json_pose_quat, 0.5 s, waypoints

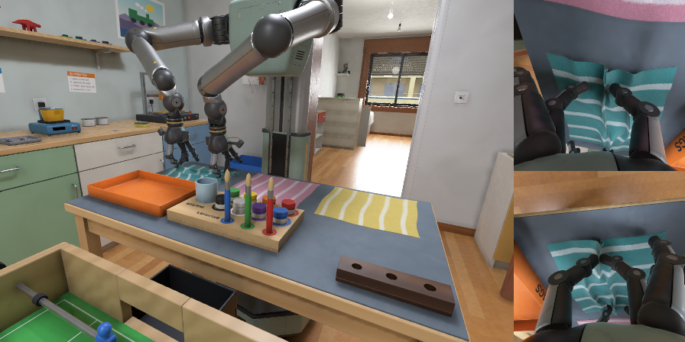R 386 -187 35, -1 0 -100, -99 -16 1, 0, tips 0 -9 143, 23 77 145, 0 7 145, -23 89 140. L 321 -14 22, -14 -2 -99, 98 17 -14, 30, tips 0 24 145, 23 -100 132, 0 -23 147, -23 -102 130. Base. Camera 1027 662 318, -77 -56 -29, -59 80 2
{"right": {"position": [0.386, -0.187, 0.035], "rotation": [0.002, 0.760, -0.650, -0.005], "gripper": 0.000, "thumb": [0.000, -0.009, 0.143], "index": [0.023, 0.077, 0.145], "middle": [0.000, 0.007, 0.145], "ring": [-0.023, 0.089, 0.140]}, "left": {"position": [0.321, -0.014, 0.022], "rotation": [0.047, -0.642, -0.763, 0.053], "gripper": 0.030, "thumb": [0.000, 0.024, 0.145], "index": [0.023, -0.100, 0.132], "middle": [0.000, -0.023, 0.147], "ring": [-0.023, -0.102, 0.130]}, "base": [0.000, 0.000, 0.000]}

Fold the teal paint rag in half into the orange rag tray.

{"right": {"rotation": [0.002, 0.761, -0.649, -0.006], "thumb": [0.000, 0.002, 0.138], "index": [0.023, 0.078, 0.145], "middle": [0.000, -0.012, 0.135], "ring": [-0.023, 0.090, 0.140]}, "left": {"position": [0.314, -0.015, 0.020], "rotation": [0.051, -0.643, -0.762, 0.056], "gripper": 0.027, "thumb": [0.000, 0.022, 0.144], "index": [0.023, -0.104, 0.128], "middle": [0.000, -0.022, 0.147], "ring": [-0.023, -0.103, 0.129]}}
